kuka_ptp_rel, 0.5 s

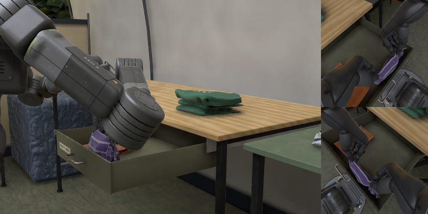R joints 46 39 -57 122 60 -85 52, 329 -69 779, -51 14 -85, 82 40 -42, 0, tips 16 41 125, 22 54 127, 5 57 124, -11 45 119, -27 50 109. L joints 40 32 -51 122 54 -91 53, 328 46 779, -50 -16 -85, -83 38 42, 0, tips 18 -44 124, 22 -56 127, 4 -52 124, -12 -47 122, -27 -49 109. Torso joints 232. Base. Camera -111 -1040 1062, 52 83 -18, 85 -53 0

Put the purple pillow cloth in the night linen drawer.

R: PTP_REL {A1 1.13, A2 -1.42, A3 0.15, A4 -5.02, A5 0.75, A6 1.01, A7 -3.30}
L: PTP_REL {A1 1.38, A2 -1.16, A3 0.18, A4 -5.22, A5 0.59, A6 1.51, A7 -3.32}
